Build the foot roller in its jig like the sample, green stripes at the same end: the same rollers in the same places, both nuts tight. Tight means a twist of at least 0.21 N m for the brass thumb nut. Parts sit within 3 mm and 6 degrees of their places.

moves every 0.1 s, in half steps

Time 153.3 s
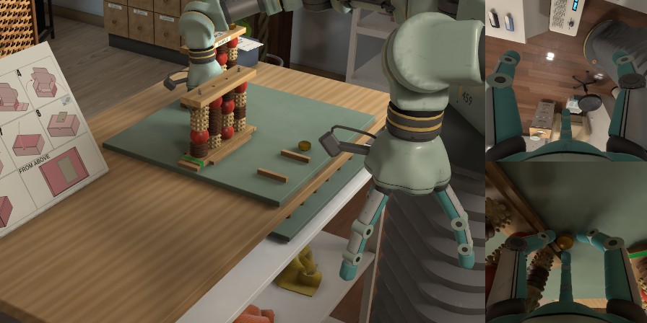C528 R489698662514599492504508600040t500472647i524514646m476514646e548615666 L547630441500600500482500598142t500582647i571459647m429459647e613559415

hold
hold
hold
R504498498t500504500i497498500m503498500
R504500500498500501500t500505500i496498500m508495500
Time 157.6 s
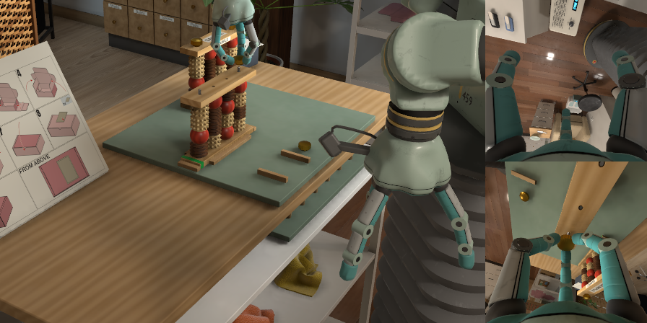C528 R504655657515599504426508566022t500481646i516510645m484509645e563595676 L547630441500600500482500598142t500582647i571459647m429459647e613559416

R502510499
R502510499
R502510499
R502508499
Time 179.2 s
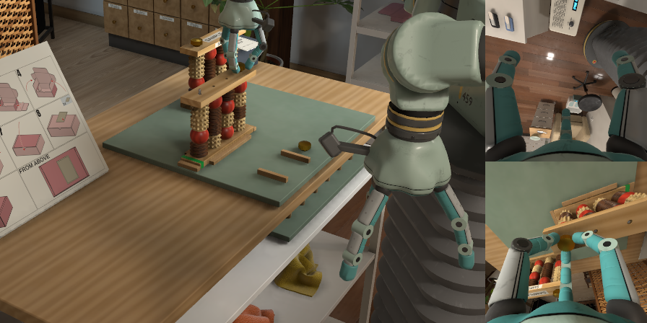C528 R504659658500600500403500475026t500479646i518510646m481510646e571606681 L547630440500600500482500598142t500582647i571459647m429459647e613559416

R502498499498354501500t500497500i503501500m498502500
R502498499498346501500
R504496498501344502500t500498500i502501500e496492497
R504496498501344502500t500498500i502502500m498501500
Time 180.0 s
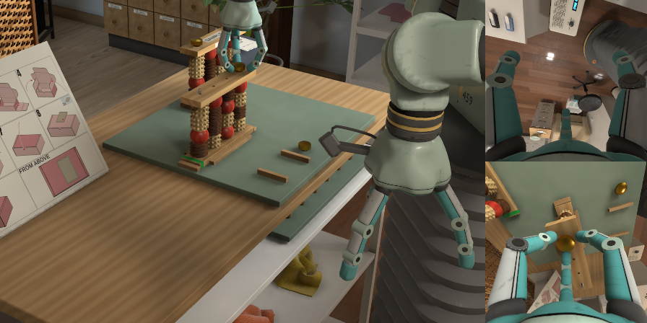C528 R504659658500600500529500404035t500475646i522513646m478513646e571605681 L547630441500600500482500598142t500582647i571459647m429459647e613559416

R502496499500344500500e496488496
R502496499501344502500
R502496499501344502500
R504496498501344502500
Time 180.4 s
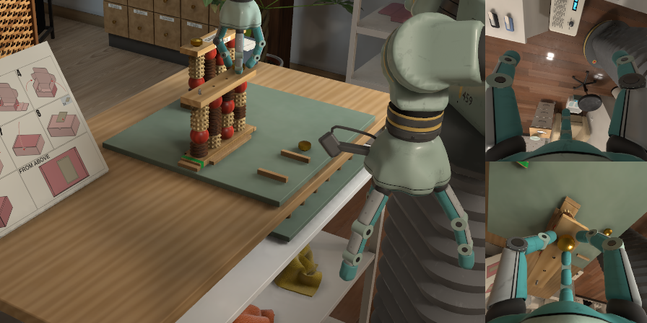C528 R504659658500600500590500457036t500474646i523513646m478513646e571603681 L547630441500600500482500598142t500582647i571459647m429459647e613559416

R504498498500344500500
R504498498500344500500
R502498499500344500500
R503498501498344501500
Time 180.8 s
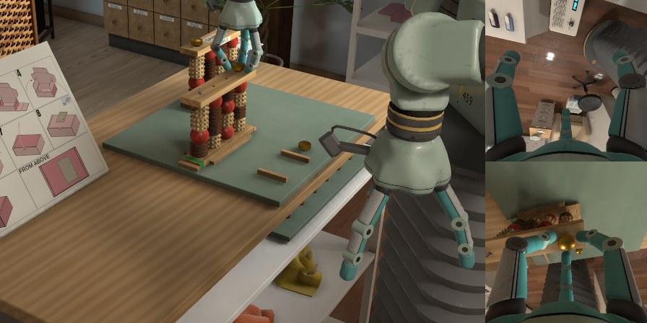C528 R504659658500600500593500537036t500474646i523513646m478513646e571603681 L547630441500600500482500598142t500582647i571459647m429459647e613559416

R502496499498342501500
R503496501498342501500e499492498
R504496498501344502500
R504496498501344502500
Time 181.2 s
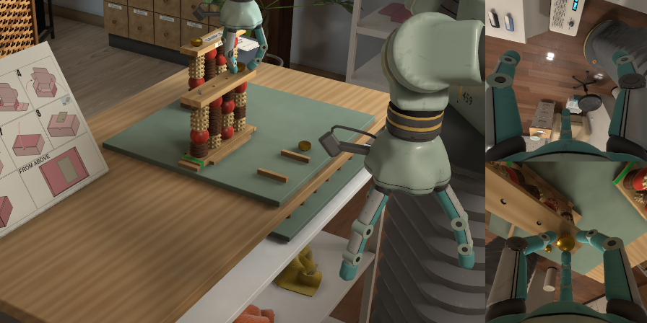C528 R504659658500600499535500594036t500474646i523513646m478513646e571602681 L547630441500600500482500598142t500582647i571459647m429459647e613559416

R504496498501344502500
R502496499500344500500
R502498499500344500500
R502498499500344500500e496490497
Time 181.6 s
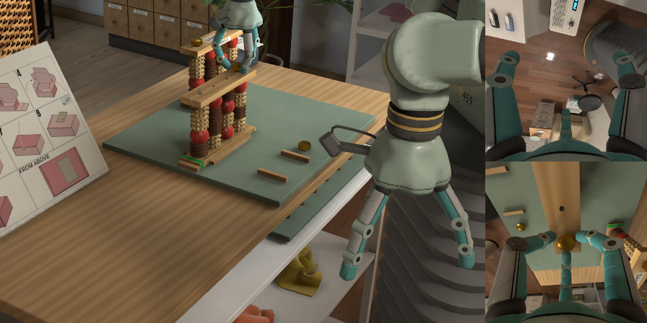C528 R504659658500600500454500589036t500474646i523513646m478513646e571602681 L547630441500600500482500598142t500582647i571459647m429459647e613559416

R502498499500352500500
R502496499500390500500
R502496499500434500500
hold
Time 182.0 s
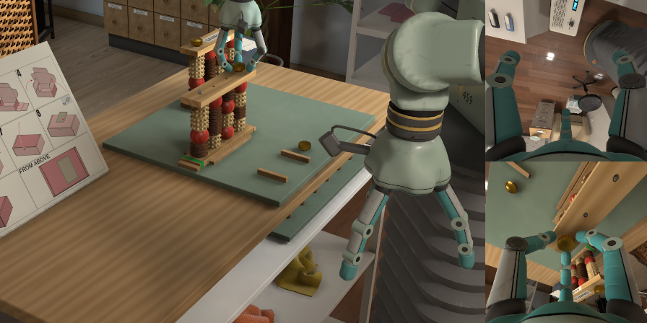C528 R504659658500600500410500543036t500474646i523513646m478513646e571601681 L547630441500600500482500598142t500582647i571459647m429459647e613559415

hold
hold
hold
R504496500498506501500t500503500i497498500m503498500
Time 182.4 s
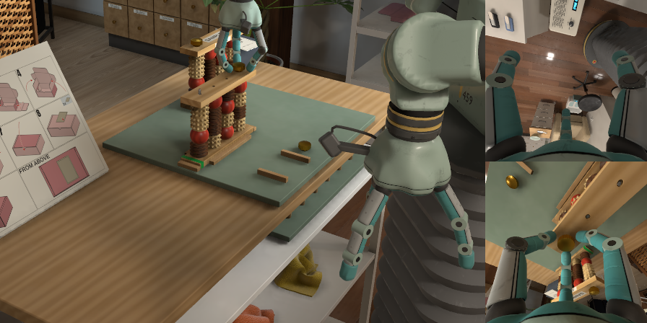C528 R504659658500600500408500539036t500474646i523513646m478513646e571601681 L547630441500600500482500598142t500582647i571459647m429459647e613559415

R504496500500518500500t500504500i496498500
R504498500500556500500i496498500m503498500
R502498499500598500500t500504500i496498500m503498500
R502498499500630500500t500504500i496498500m503498500
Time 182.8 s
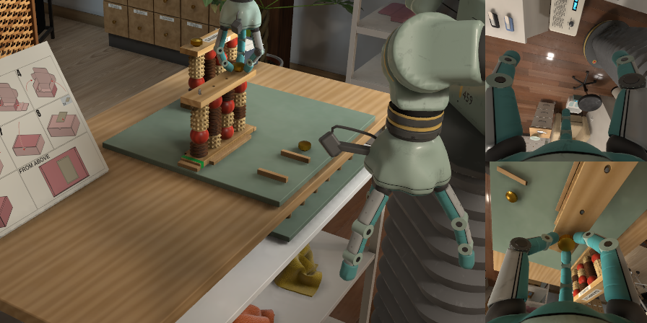C528 R504659658500600500424500565027t500479646i519511647m481511646e571601681 L548630441500600500482500598142t500582647i571459647m429459647e613559415

R502496499500646500500i500499500m503498500
R504498500500652500500t500504498i493496496m507496497
R504496498500654500500t500511495i484491491m515491492e496498497
R502498499500656500500t500515492i478489487m520487487
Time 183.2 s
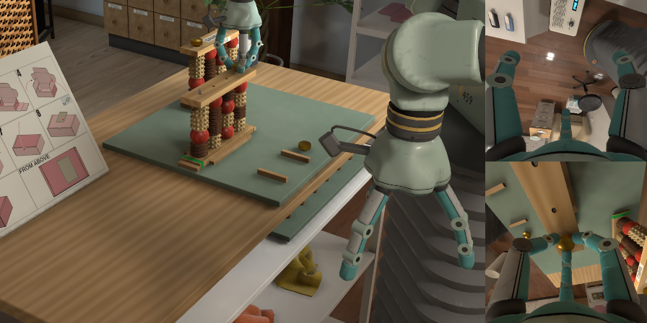C528 R504659658500600500494500600022t500481646i517509646m484510646e571602681 L547630441500600500482500598142t500582647i571459647m429459647e613559415

R502496499500656500500m518488489
R502496499500656500500i480490489
R504494498500656500500i480490488m519488488
R504496498500656500500t500515493i479489488
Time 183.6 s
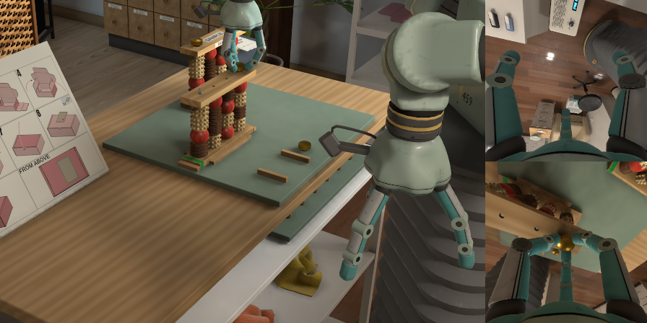C528 R504659658500600500569501572021t500481645i516509645m484509645e571603681 L547630441500600500482500598142t500582647i571459647m429459647e613559416

R504496498499656498500
R502496499499656498500
R502494499499656498500
R504496498502656499500e494498496
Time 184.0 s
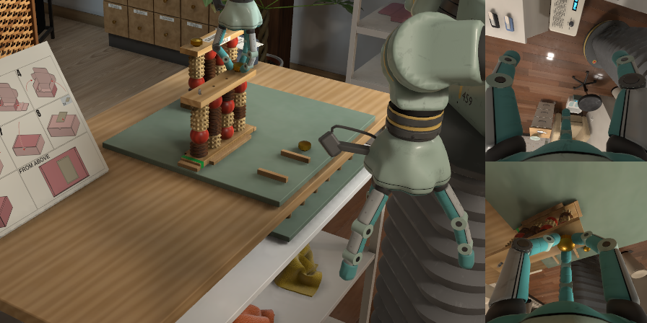C528 R504659658500600499600500498021t500481645i516509645m484509645e571604681 L547630441500600500482500598142t500582647i571459647m429459647e613559416

R504496498502656499500
R504494498502656499500i480490488m519488488
R502496499500656500500
R502496499500656500500
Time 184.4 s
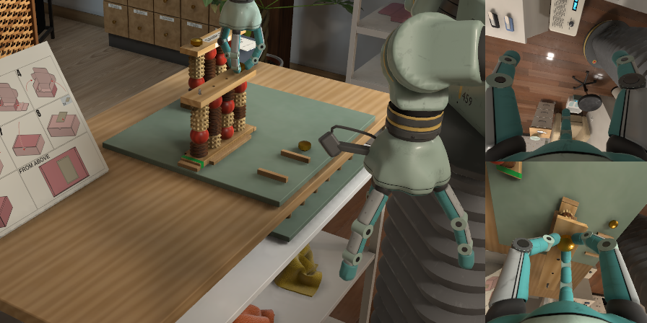C528 R504659658500600500573500432021t500481645i516509645m484509645e571604681 L547630441500600500482500598142t500582647i571459647m429459647e613559416

R502496499500656500500
R504496498500656500500
R502496499499656498500
R502496499499656498500e494498496
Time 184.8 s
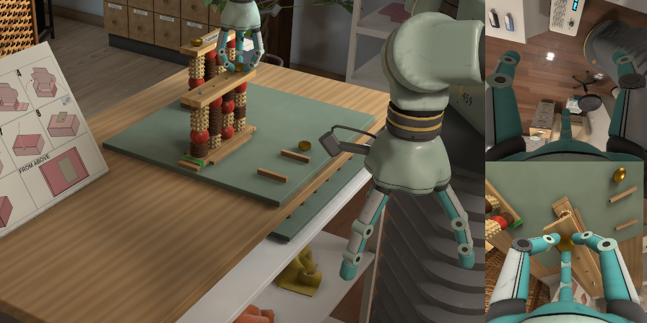C528 R504659658500600500489500401021t500481645i516509645m484509645e571605681 L547630441500600500482500598142t500582647i571459647m429459647e613559416

R502496499499656498500
R504494498500656500500i481490489m518488489
R504496500500656500500
R504496500500656500500
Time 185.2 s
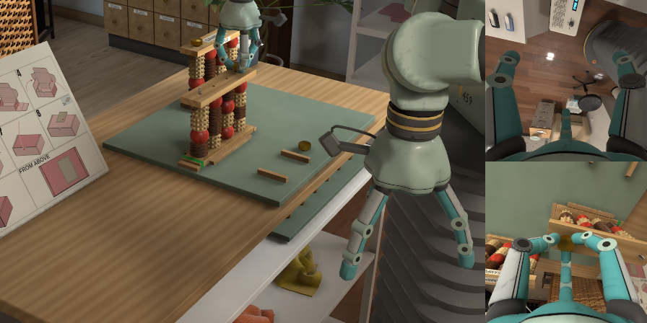C528 R504659658500600500426500433021t500481645i516509645m484509645e571605681 L547630441500600500482500598142t500582647i571459647m429459647e613559416

R504496498500650500500
R504494498500610500500
R504494498500566500500
hold
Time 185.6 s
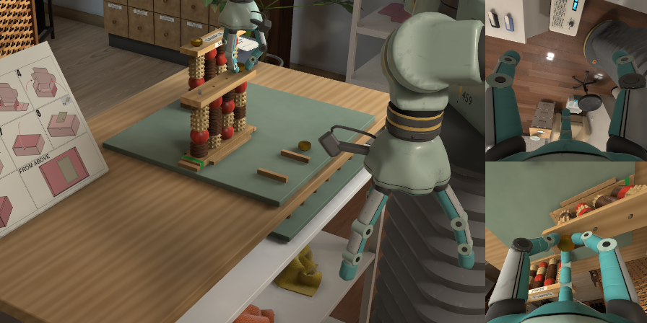C528 R504659658500600500400500493021t500481645i516509645m484509645e571606681 L547630441500600500482500598142t500582647i571459647m429459647e613559416

hold
hold
hold
R504494498500496500500t500511495i486492493m514491492
R504494500500486500500t500504499i495497498m505497498
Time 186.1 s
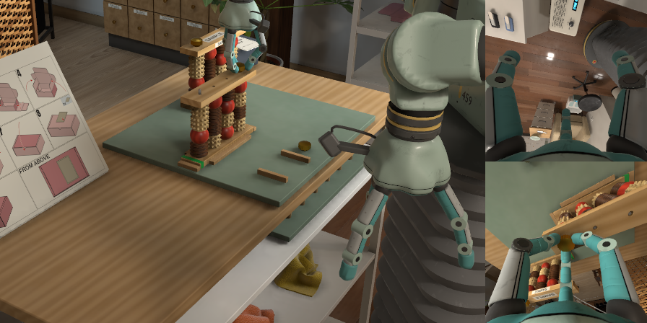C528 R504659658500600500400500496021t500481645i516509645m484509645e571606681 L547630441500600500482500598142t500582647i571459647m429459647e613559415

R504494498500448500500t500499500i501500500m499500500
R504496498500406500500t500498500i502501500m498501500
R504496498500370500500t500497500i503501500m498502500
R502498499501354502500t500496500m498502500e496490497
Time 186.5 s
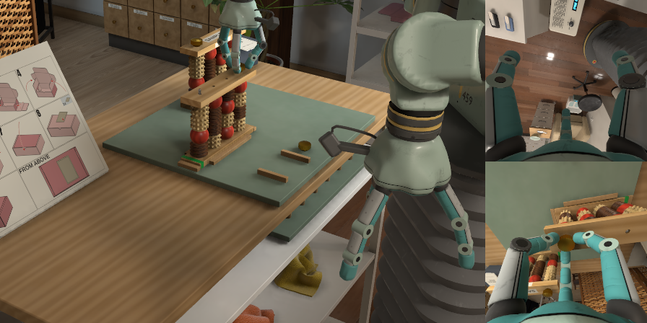C528 R504659658500600500409500458028t500479646i519511646m480510646e571606681 L548630441500600500482500598142t500582647i571459647m429459647e613559415

R502498499501346502500t500498500
R502498499501344502500t500499500i502501500m498501500
R502498499500344500500t500498500i502501500m498501500
R504498498500344500500i503501500m498501500
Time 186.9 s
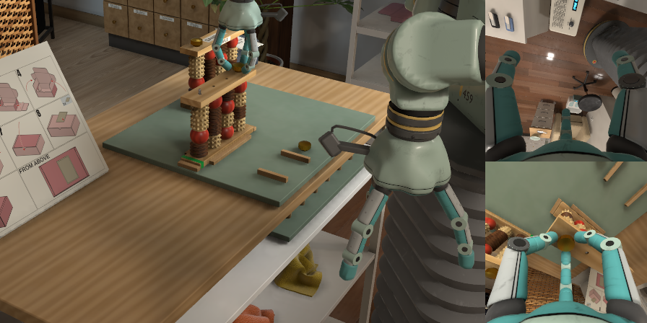C528 R504659658500600500468500405032t500476646i521512646m479512646e571605681 L547630441500600500482500598142t500582647i571459647m429459647e613558415

R502496499500344500500i502501500m499501500
R502496499500344500500
R502496499501344502500t500499500
R502496499501344502500m499501500
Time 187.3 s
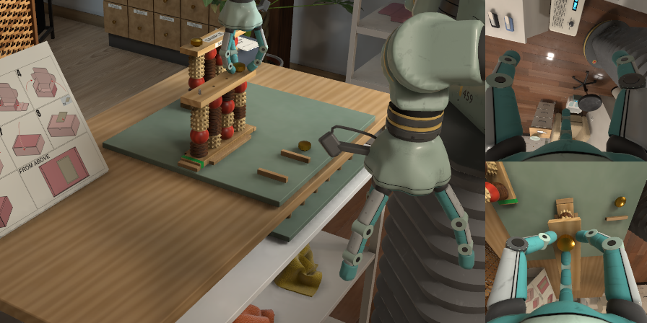C528 R504659658500600500548500412036t500474646i523513646m478513646e571604681 L547630441500600500482500598142t500582647i571459647m429459647e613558415

R504496498498344501500e498492496
R504496500500344500500
R503496501500344500500
R502496499501344502500
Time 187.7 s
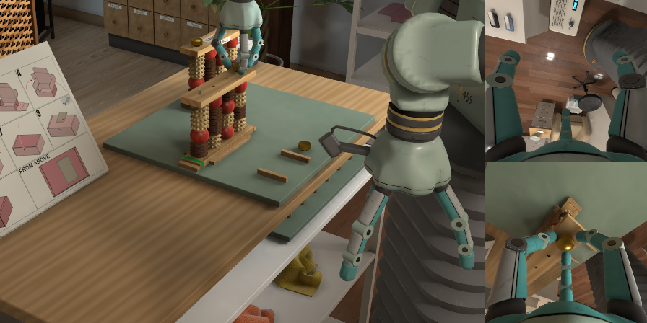C528 R504659658500600500597500476037t500474646i523513646m477513646e571603681 L548630441500600500482500598142t500582647i571459647m429459647e613559415

R502498499498344501500
R502498499498344501500
R504498498500344500500e496488496
R504496498501342502500
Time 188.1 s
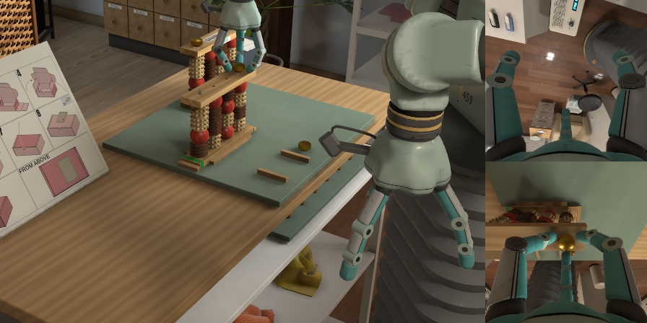C528 R504659658500600499583500556037t500474646i523513646m477513646e571603681 L547630441500600500482500598142t500582647i571459647m429459647e613559415

R504496498501342502500
R503496501499344503500
R503496501500344500500
R503498501500344500500
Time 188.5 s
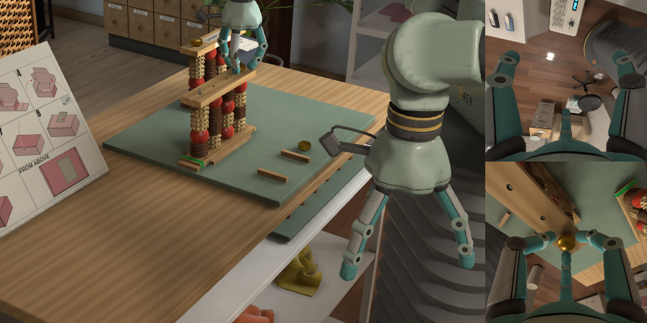C528 R504659658500600500515500599037t500474646i523513646m477513646e571602681 L548630440500600500482500598142t500582647i571459647m429459647e613559416

R502498499500344500500
R502498499500344500500
R502496499500344500500
R504496498500352500500
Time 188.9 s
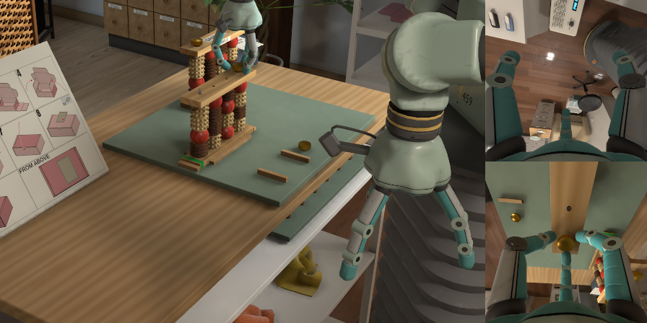C528 R504659658500600500437500578037t500474646i523513646m477513646e571602681 L547630441500600500482500598142t500582647i571459647m429459647e613559416

R504496498498390501500e496490497
R504496498498434501500
hold
hold
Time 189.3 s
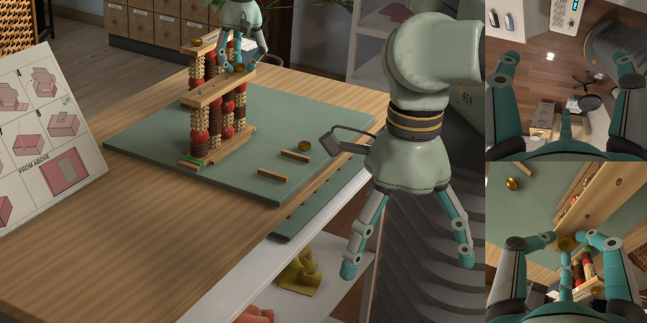C528 R504659658500600499408500540037t500474646i523513646m477513646e571601681 L547630441500600500482500598142t500582647i571459647m429459647e613559416

hold
hold
R502498499500506500500t500503500i497498500m503498500
R502498499500518500500t500510500i490495500m510494500
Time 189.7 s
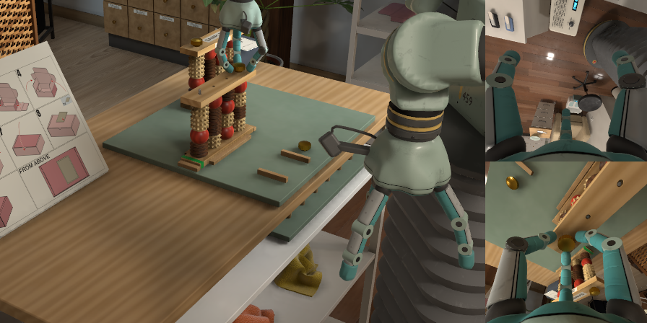C528 R504659658500600499408500539036t500474646i522512646m477513646e571601681 L547630441500600500482500598142t500582647i571459647m429459647e613559416

R502498499500554500500t500510500
R503496501502594499500t500501500i497498499m503498499
R504496500502626499500t500507496i488493493m512493493
R504498500502642499500t500516491i478488485m522487485
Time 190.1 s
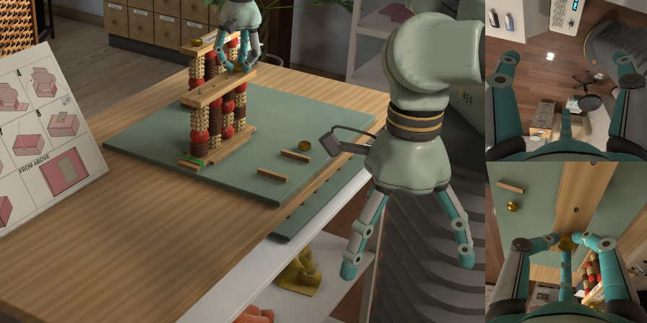C528 R504659658500600500437500577023t500481646i517508646m484510646e571601681 L547630441500600500482500598142t500582647i571459647m429459647e613559416

R504496498500648500500t500519490i475488484m523486485
R504496498500650500500t500514493i480491489m517489490
R504494498500650500500m517489490
R504494498500650500500t500514493i480490488m518488489
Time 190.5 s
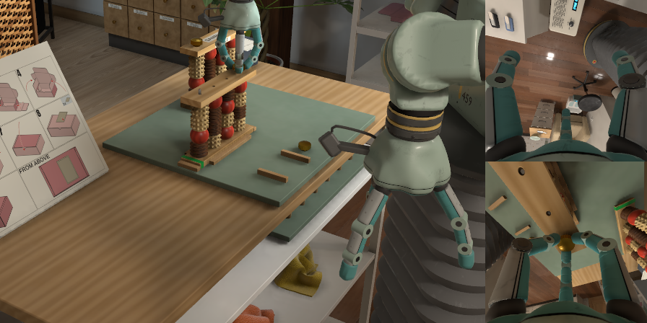C528 R504659658500600500511500599022t500481645i517509646m484510645e571602681 L547630441500600500482500598142t500582647i571459647m429459647e613559416

R504496498500652500500i479490488e494496496
R504496498500652500500t500515492m519488488
R504494498500652500500t500516492i478489487
R504494498500650500500t500517492i477488486m521487487
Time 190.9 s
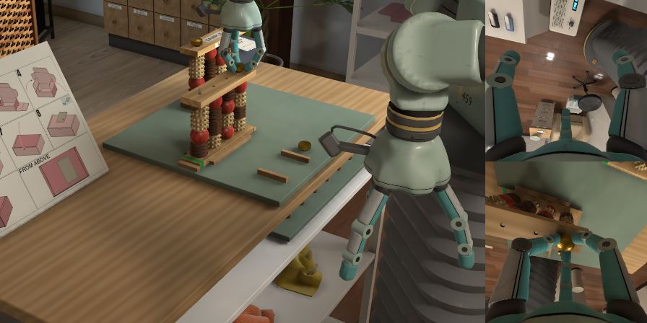C528 R504659658500600499579501561021t500481645i516509646m484509645e571602681 L547630441500600500482500598142t500582647i571459647m429459647e613559416

R504496498502650499500t500517491i476488485m522487486
R504496498501650497500t500518491m522486486
R504496498499650498500t500518490i476488484m522486485
R504494498500650500500
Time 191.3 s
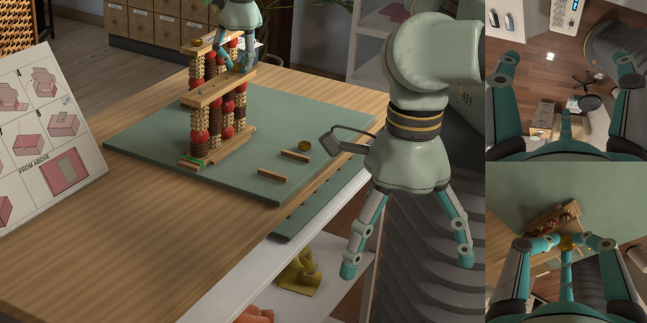C528 R504659658500600499599500487021t500481645i516509645m484509645e571603681 L547630441500600500482500598142t500582647i571459647m429459647e613559416

R504494498500652500500t500519490i475487483m524486484
R502494499500652500500
R502494499500652500500t500520489i474486483m525485483
R502494499500646500500e494496496
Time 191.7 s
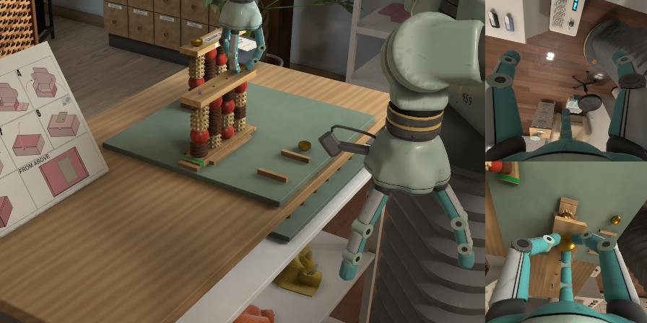C528 R504659658500600500559500419021t500482645i516509645m484509645e571605681 L547630441500600500482500598142t500582647i571459647m429459647e613559416

R502494499500622500500
R502494499500596500500
R504496498500574500500
R504494498500562500500
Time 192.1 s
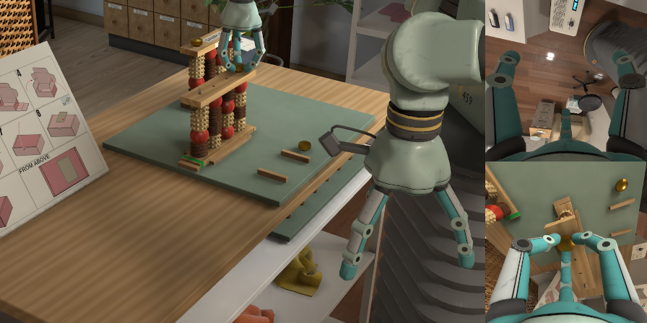C528 R504659658499600500511500401021t500482645i516509645m484509645e571604681 L547630441500600500482500598142t500582647i571459647m429459647e613559416

R504494498500558500500
R502494499500556500500
R502494499500556500500
R502494499500556500500
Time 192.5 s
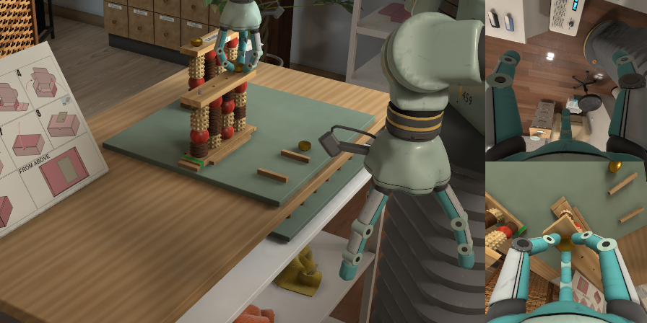C528 R504659658500600500480500402021t500482645i516509645m484509645e571605681 L547630441500600500482500598142t500582647i571459647m429459647e613559416

R502494499500556500500
R504494498500556500500
R504494498500556500500
R504494498500556500500
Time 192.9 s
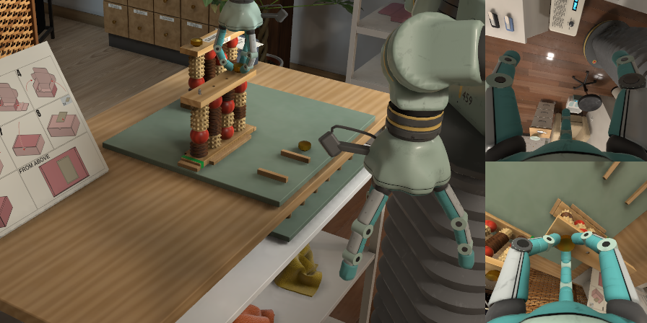C528 R504659658500600500452500412021t500482645i516509645m484509645e571605681 L547630441500600500482500598142t500582647i571459647m429459647e613559415

R502494499500556500500
R502494499500556500500
R502494499500556500500
R504494498500556500500
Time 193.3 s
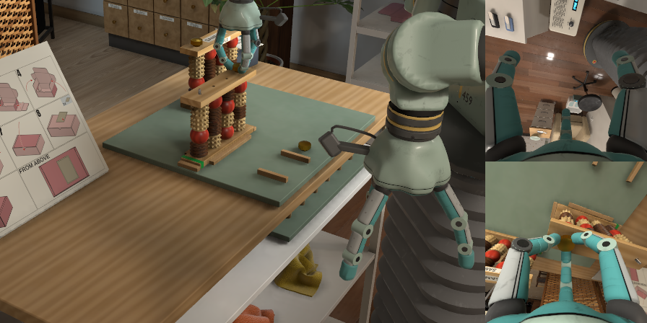C528 R504659658500600500431500427021t500482645i516508645m484509645e571605681 L547630441500600500482500598142t500582647i571459647m429459647e613559415

R504494498500556500500
R504494498500556500500
R504494498500556500500
R502494499500556500500
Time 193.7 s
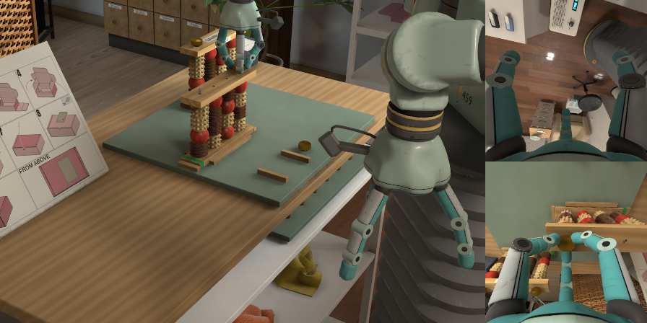C528 R504660658500600500411500454021t500482645i517508645m484510645e571606681 L547630441500600500482500598142t500582647i571459647m429459647e613559415

R502494499500556500500
R504494498500554500500i472488482m523483483
R504494498500540500500
R504494498500524500500
